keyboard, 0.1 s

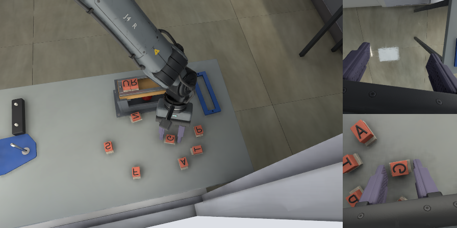R 33 689 221, -6 91 -41, -99 0 14, 44. L 508 406 323, -6 99 -16, -100 -6 4, 94. Base. Camera 1536, 5 92 39, 100 -5 0

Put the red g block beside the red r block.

R> x40
